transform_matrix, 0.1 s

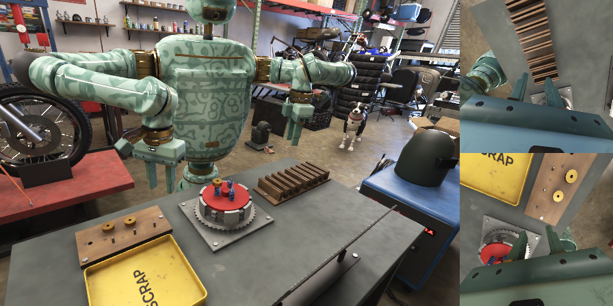R 463 -244 981, 1 0 -100, -67 -74 -1, 38. L 416 171 1041, -1 1 -100, 95 -31 -1, 34. Base. Camera 951 -299 1304, -81 39 -43, 40 91 6
right matrix: 0.741 -0.671 0.006 0.463 -0.671 -0.741 0.001 -0.244 0.004 -0.005 -1.000 0.981; gripper: 0.038
left matrix: 0.307 0.952 -0.012 0.416 0.952 -0.307 0.005 0.171 0.001 -0.013 -1.000 1.041; gripper: 0.034
base: 0.000 0.000 0.000

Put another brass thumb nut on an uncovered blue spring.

right matrix: 0.842 -0.540 0.006 0.460 -0.539 -0.842 -0.006 -0.268 0.008 0.002 -1.000 0.973
left matrix: 0.307 0.952 -0.012 0.416 0.952 -0.307 0.006 0.171 0.002 -0.013 -1.000 1.041
